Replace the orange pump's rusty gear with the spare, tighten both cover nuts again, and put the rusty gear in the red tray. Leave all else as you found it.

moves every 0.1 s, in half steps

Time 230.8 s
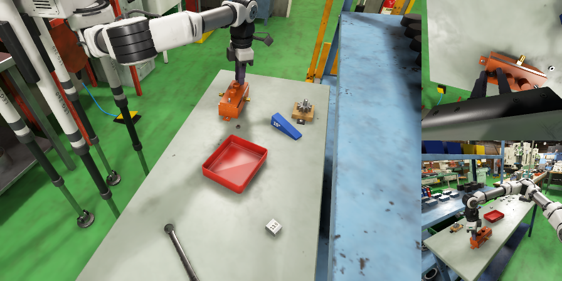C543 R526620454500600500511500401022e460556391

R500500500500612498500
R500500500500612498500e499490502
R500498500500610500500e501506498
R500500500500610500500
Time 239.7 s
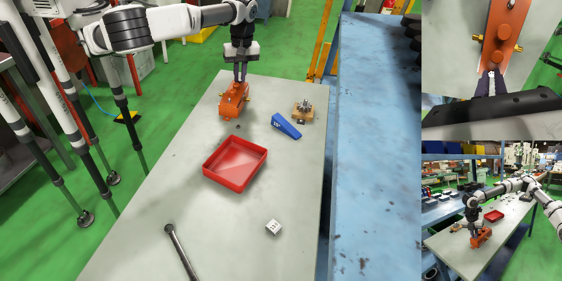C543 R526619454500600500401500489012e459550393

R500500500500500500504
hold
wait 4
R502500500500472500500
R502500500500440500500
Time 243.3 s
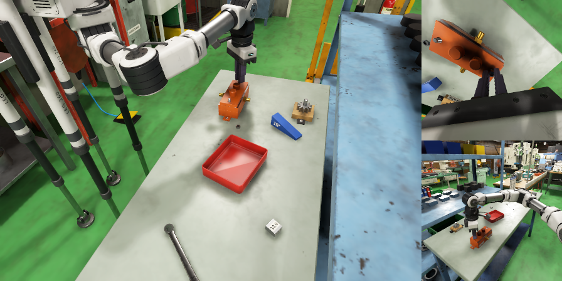C543 R526618454500600500457500590012e463572389

hold
R500486500500502500500
R504474501500508500500
R516474508500532500500
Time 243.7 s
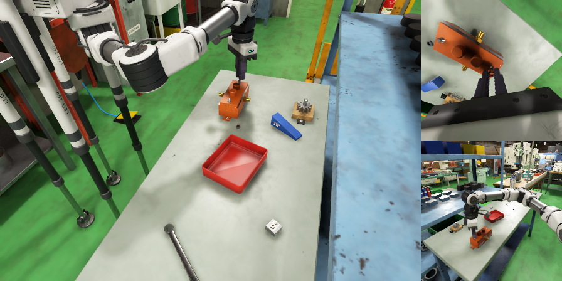C543 R526615454500600500462500593012e463571390

R526486516500558500500
R538494522498580500500
R544500522500594498500
R547508524500600498500
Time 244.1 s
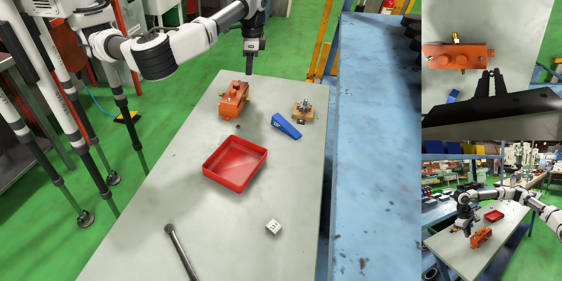C543 R535614459500600500523500597012e469567395

R544520522500596498500
R536546520500576498500
R526568512500554500500
R514572507500528500500
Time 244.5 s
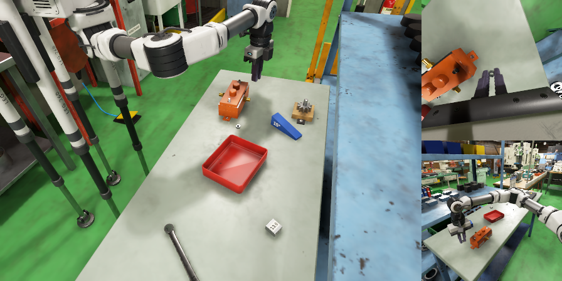C543 R542625462499600500567501574012e475569401

R505564503
R498546500
R498530500502500500514
R498514500
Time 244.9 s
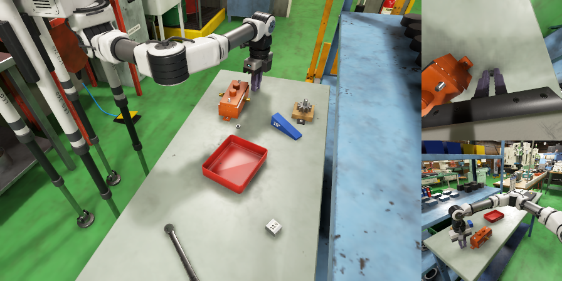C543 R542634463500600500568500573012e476574400

R500504498500500500500
hold
R500500500
hold
hold
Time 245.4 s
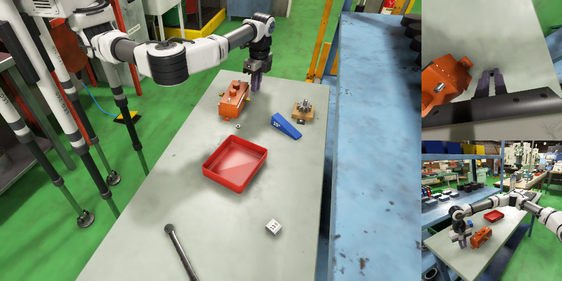C543 R542634462500600500568500573012e476574400

hold
hold
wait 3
R500484500
R500464500
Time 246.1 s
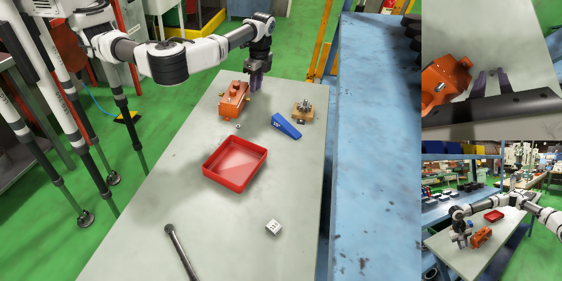C543 R542633463500600500568500573026e476573400

R500436500
R500420498500502500540
R492420492500514500540
R483434479500530500540
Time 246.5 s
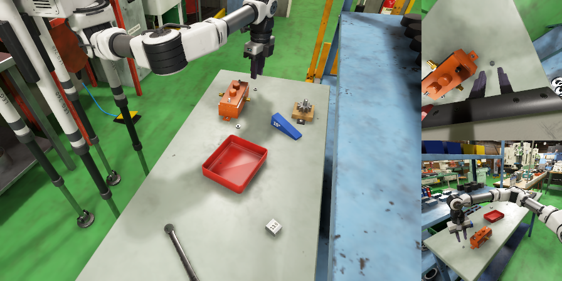C543 R541618462500600500571500570026e474566401

R467460463500554500540
R451484450500578500540
R441496440500592500536
R438498437498596500500
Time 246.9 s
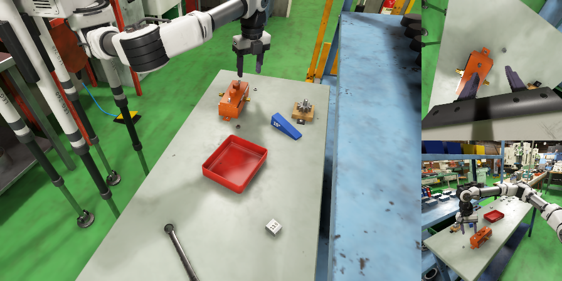C543 R532612452500600500597500526065e463560392

R443500442498592500500
R451502450500580500500
R467506465500554500500
R481510482500530500500
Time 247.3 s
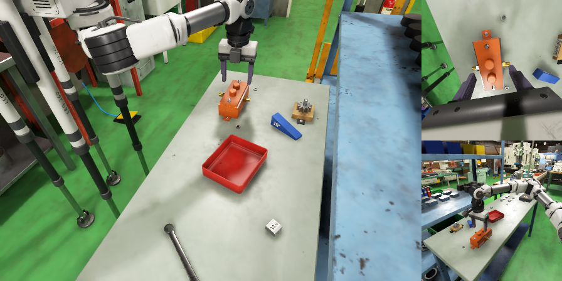C543 R521613441501600500595499469072e450557385

R492508494
hold
R500500500500500502500
hold
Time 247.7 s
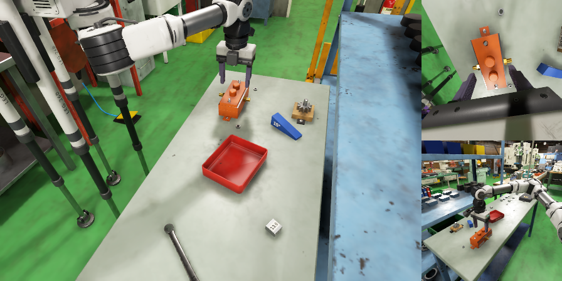C543 R520614440500600500593500464072e449557384

R500500500500500500500
R500502500
R500512500
R500524500
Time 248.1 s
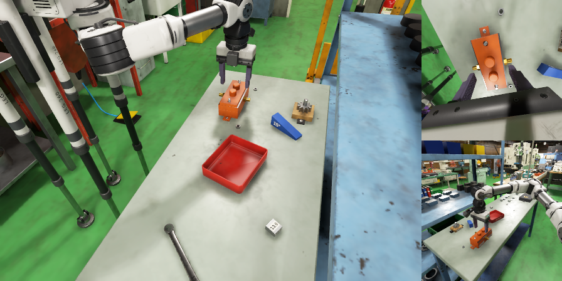C543 R520615440500600500593500464072e449557384

R500532500
R500536500
R500530500e505524497
R500520500e503518497
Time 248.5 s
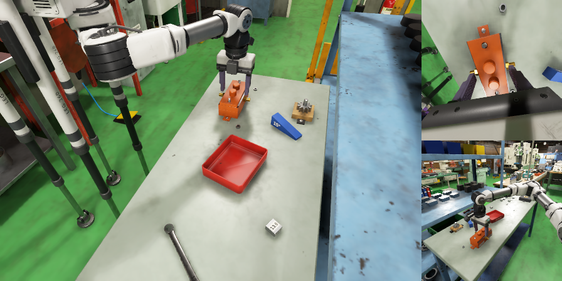C543 R520621440500600500593500464072e450561383

R500510500
hold
R500500500
R500500500500500500460
R500500500500500500460
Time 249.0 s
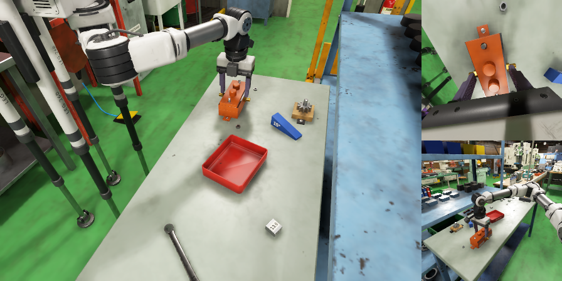C543 R520623440500600500593500464072e450562383

R500500500500500500460
hold
R500500500500500500460
R500500500500500500490
R500500500500500500490
R500500500500500500490
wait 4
R500486500
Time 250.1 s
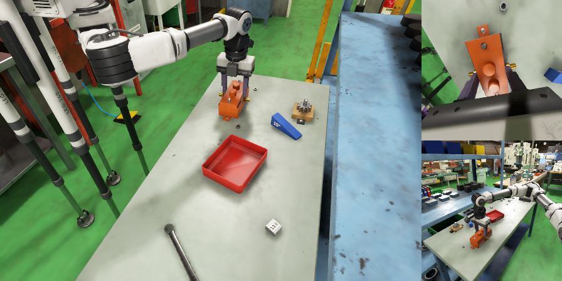C543 R520623440500600500593500464058e450562383

R500472500
R502458500
R506452501
R525460502
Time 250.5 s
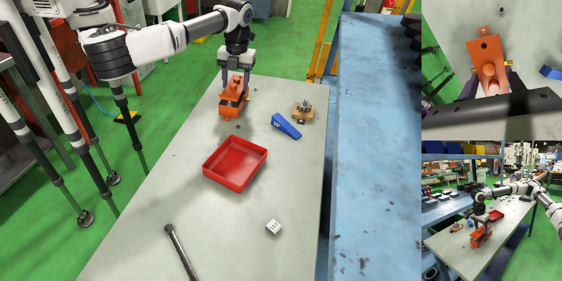C543 R521616440500600500593500464058e450559384

R548474503
R577488504
R598496506
R604504506
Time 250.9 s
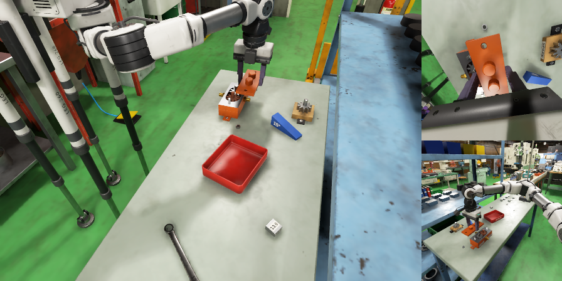C543 R536613441499600500593501464058e461559391

R600514505
R575540505
R548564503
R523572501
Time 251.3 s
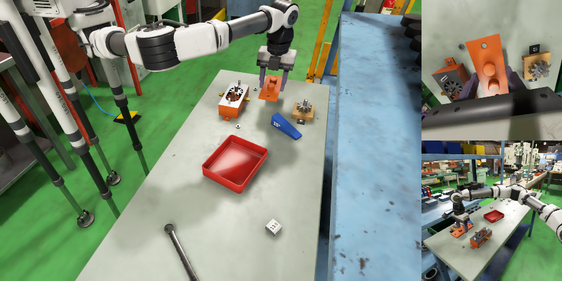C543 R552622442499600500593501464058e473564399

R508564500
R498546500
R496530501500500500514
R498514500
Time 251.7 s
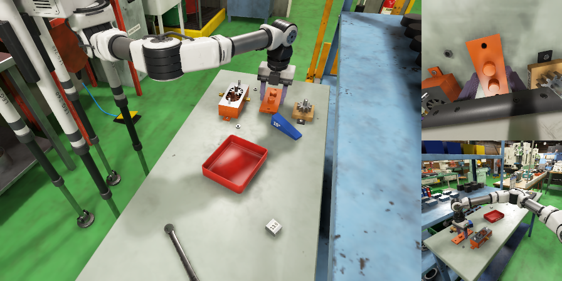C543 R553634442500600500593500464058e474570399

R500502500
hold
hold
hold
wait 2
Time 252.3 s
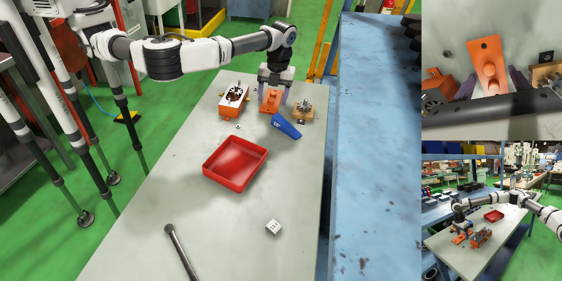C543 R553634442500600500593500464072e474570399

R500484500
R500466500
R500440500
R498424499500500500460
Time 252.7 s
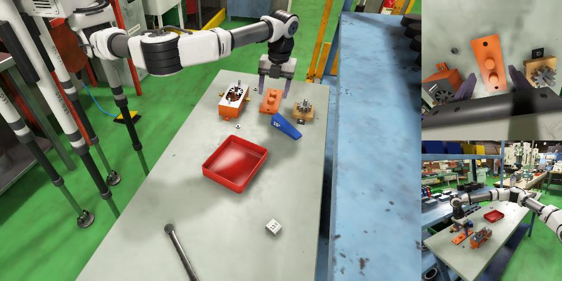C543 R553624442500600500593500464072e473567399

R487424497500500500460
R470438495500500500460
R444462489
R418484484500500500463
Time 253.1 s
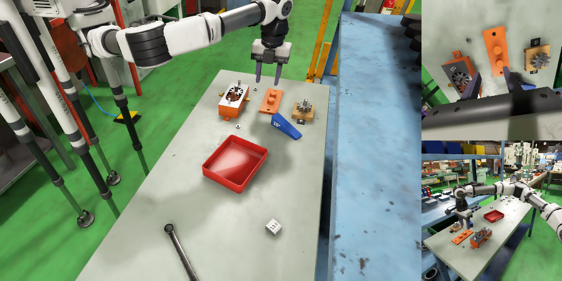C543 R544613440501600500593499464042e468560396

R403496480
R397500481
R406502483
R423502487
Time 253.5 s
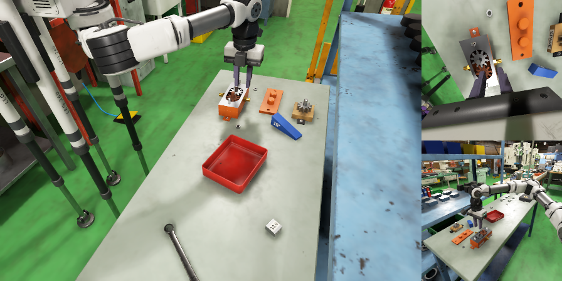C543 R524613436501600500593499464026e451558385

R449506492
R472510494
R487508497
R496504499
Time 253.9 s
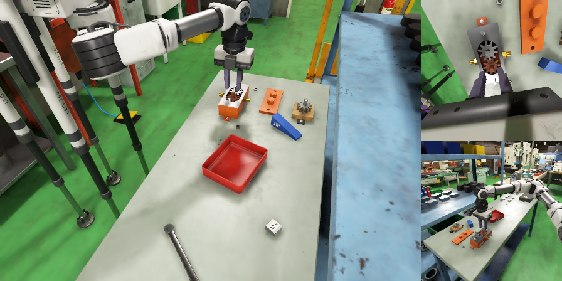C543 R519615435501600500593499464026e445558382

hold
hold
R502520500
R501536498
R500538498
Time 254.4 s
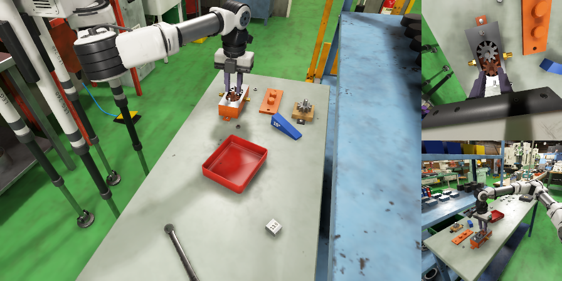C543 R519618435500600500593500464026e445560382

R500530500
R500518500
hold
hold
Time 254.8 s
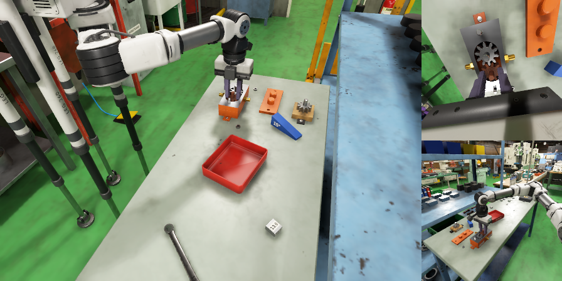C543 R519623435500600500593500464026e446562381

R500498500500500500474
hold
hold
hold
hold
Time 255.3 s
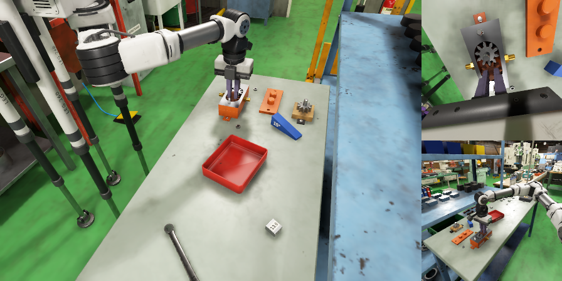C543 R519622435500600500593500464011e446561381

hold
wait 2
R500486500
R500470500
R500456500
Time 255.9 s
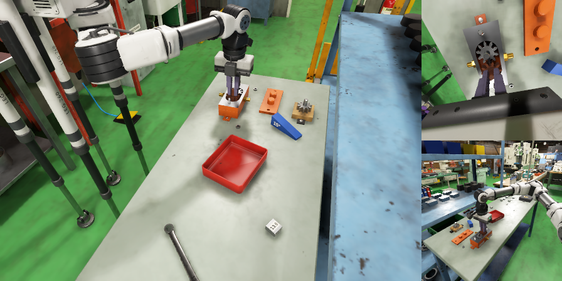C543 R519619435500600500593500464011e445560382

R501448498
R509442486
R521444468
R538462444
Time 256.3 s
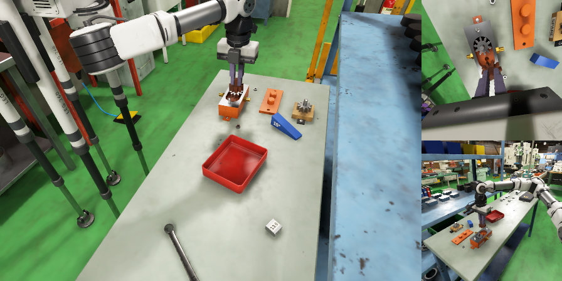C543 R522607430500600500593500464011e445555383

R553484422
R562496405
R567500400500500500500
R567500400
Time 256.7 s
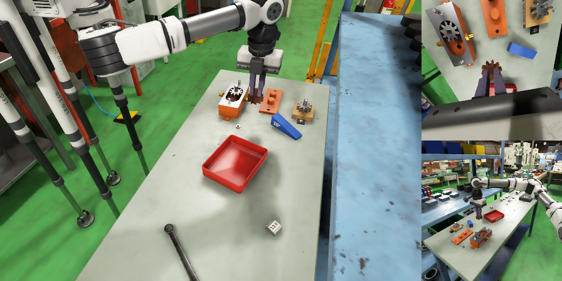C543 R535606410500600501593501464011e448557384

R568500398
R568500398
R567502400
R562512407
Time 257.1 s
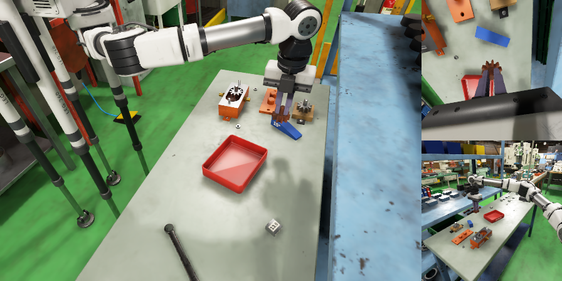C543 R549606389500600501593501464011e458560388

R555526419
R539554446
R522576470
R509574488
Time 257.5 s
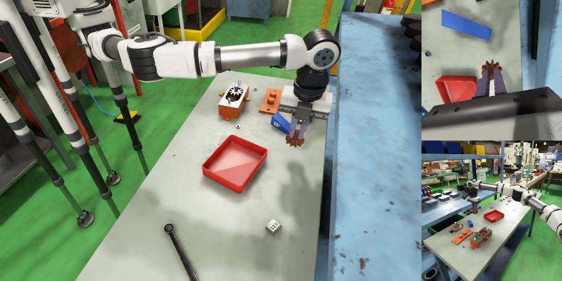C543 R556619378500600500593500464011e467567393

R503556497
R500536500
R498522500500500500517
R500512500
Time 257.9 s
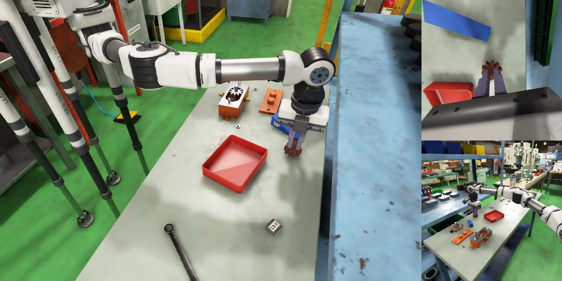C543 R556626378500600500593500464011e467571392

hold
hold
hold
hold
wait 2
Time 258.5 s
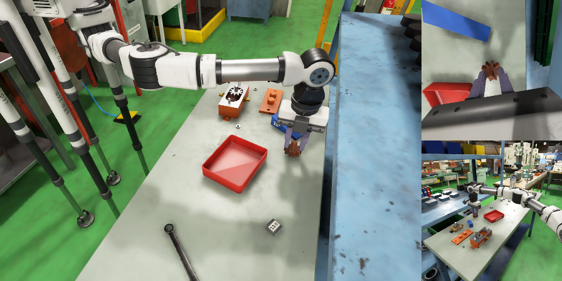C543 R556626378500600500593500464028e467572392

R500480500
R500460502
R504442509500502500500
R509438522500504500500
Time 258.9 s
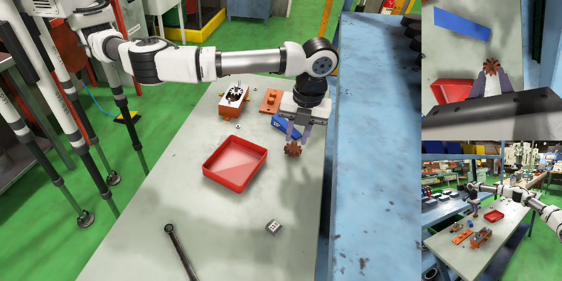C543 R557619379500600500593500464028e468568394

R520454551500510500500
R533478579500516500500
R542494599500518500500
R546498608500520500500
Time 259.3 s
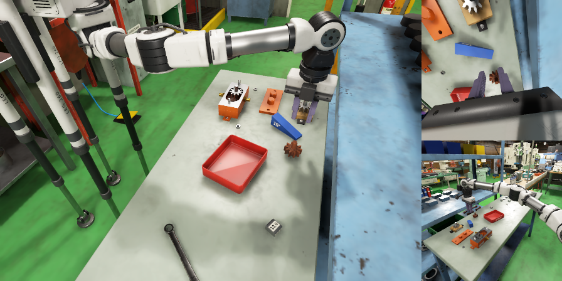C543 R563613394500600500589500454028e473565399

R547500612500522500500
R547500610500522500500
R541502597500518500500
R533504580500516500500
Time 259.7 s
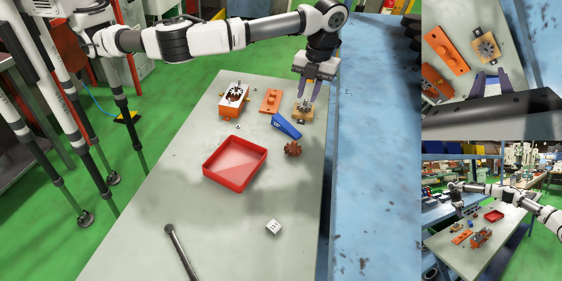C543 R573613417500600500581500441028e483564411

R523514552500510500500
R512522526500504500500
R504518507
hold
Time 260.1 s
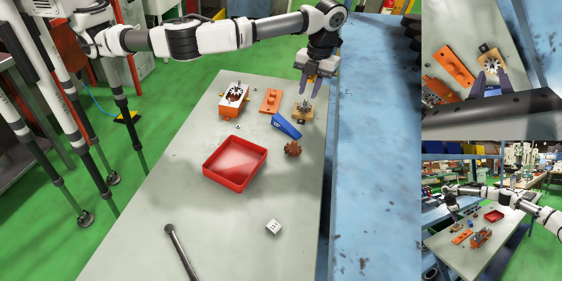C543 R576616425500600500578500437028e486566416

hold
hold
R500510498
R501522498500502500500
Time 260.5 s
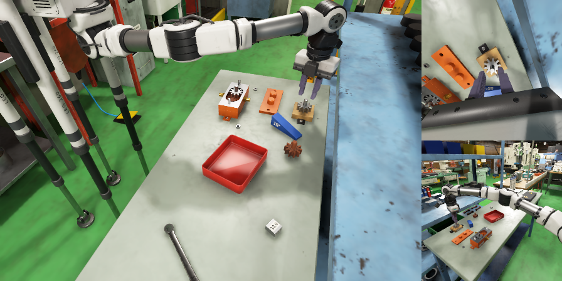C543 R576617424500600500578500437028e486566415

R501532498
R502534500
R500528500
R500520498
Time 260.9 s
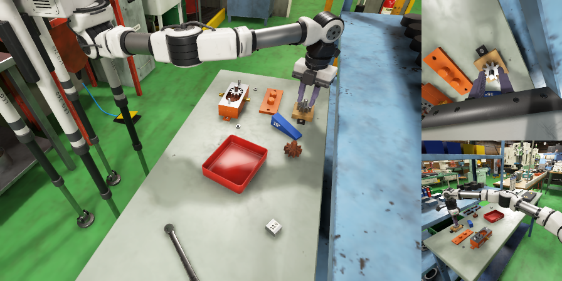C543 R576624424500600500578500437028e486570415

R500510498
hold
hold
R500500500500500500472
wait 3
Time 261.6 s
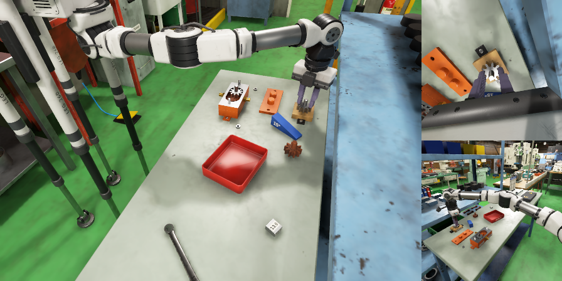C543 R576625424500600500578500437022e486570414

hold
hold
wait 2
R500484500
R500468500
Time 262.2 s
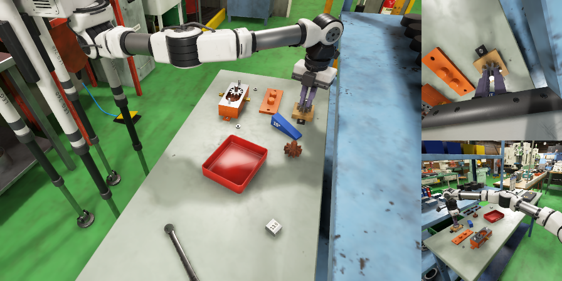C543 R576624424500600500578500437011e486570414

R500446500
R494432501
R479432505500496498500
R457444508500492498500
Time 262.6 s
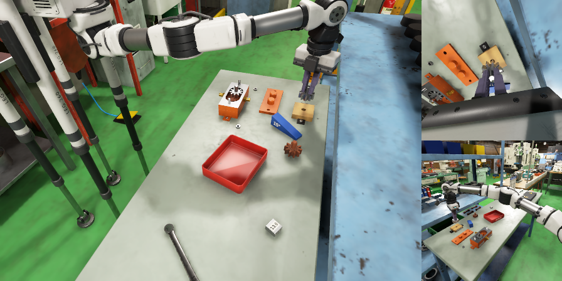C543 R574611425500600500578500438011e485563414

R425468514500488500500
R400488520500484502500
R384498521500482502500
R378498525502482501500
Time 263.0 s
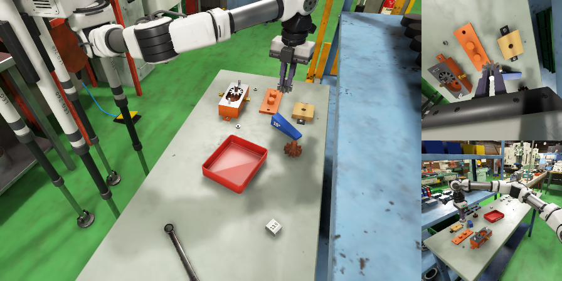C543 R555607428501600499585499447011e470559398

R378500525502482501500
R380500524500482502500
R386504523500482502500e428502455
R398510520500484502500e435510462
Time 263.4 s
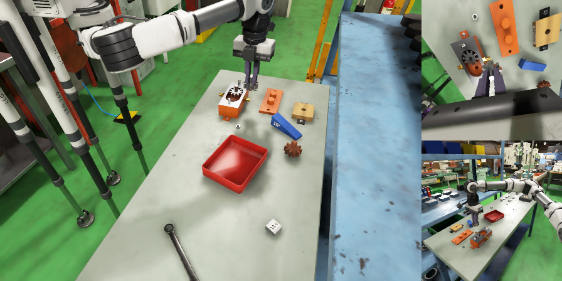C543 R529607433501600499591499458011e452557386

R428530515500488502500
R459544510
R482544504502498501500
R494530501
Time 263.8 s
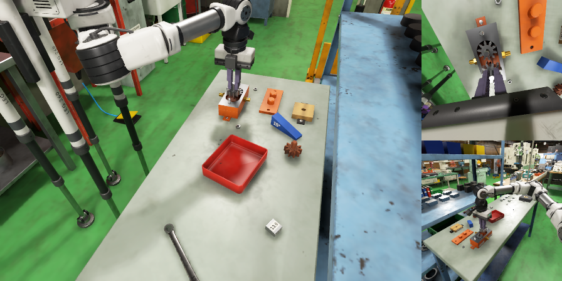C543 R519615435500600500593500464011e446561382

R498514500500498500500
R500504500
hold
hold
hold
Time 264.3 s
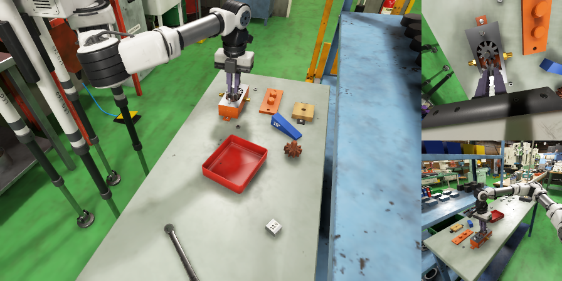C543 R519617435500600500593500464011e446562381

R500502500
R500508500
R500510500
R500510500
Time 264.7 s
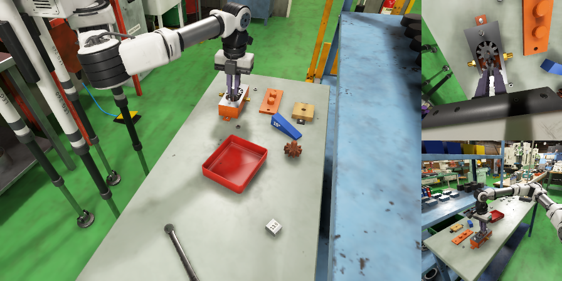C543 R519619435500600500593500464011e446563381

R500510500
R500510500
R500510500
R500510500
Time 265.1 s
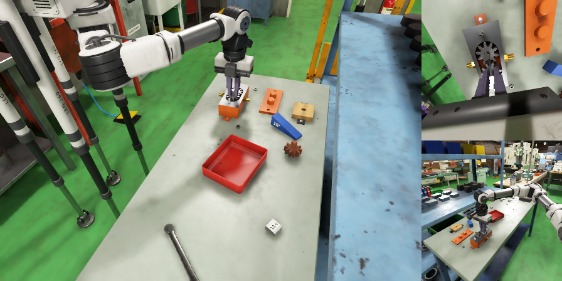C543 R519621435500600500593500464011e446564381

R500510500
R500508500
R500504500
hold
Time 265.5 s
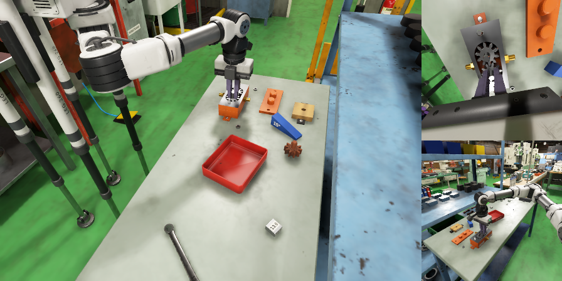C543 R519623435500600500593500464011e446565381

hold
R500500500500500500517
hold
hold
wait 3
